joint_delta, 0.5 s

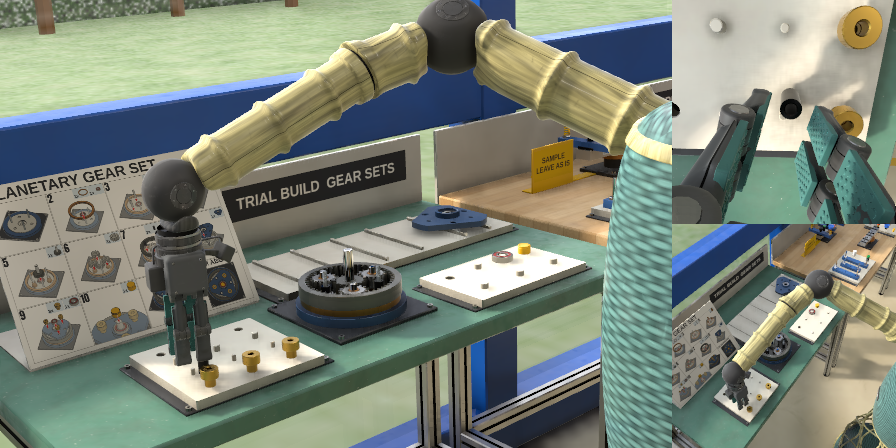R joints 116 2 59 82 -58 -67 7, 757 190 65, 0 0 -100, -86 51 0, 32. Torso joints 560. Camera -224 1076 615, 59 -75 -28, -79 -61 -6

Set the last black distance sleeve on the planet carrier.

R499498498499497500502476
